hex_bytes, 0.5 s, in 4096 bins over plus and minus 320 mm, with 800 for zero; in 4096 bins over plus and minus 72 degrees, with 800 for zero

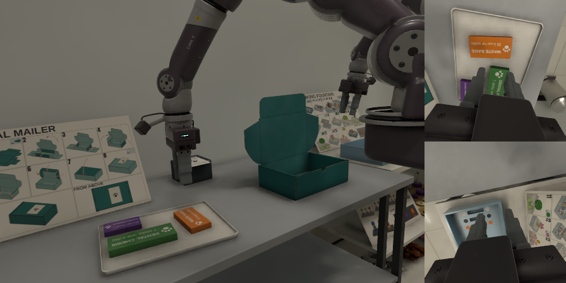R 542 149 1174, -20 98 5, -52 -15 84, 35. L -85 216 668, 0 100 0, 36 0 -93, 35. Base. Camera 1153, -1 20 98, 100 7 0

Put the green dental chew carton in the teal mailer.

81B8027FB8007FF800A0C7ED80680D801807800A1080DA44809
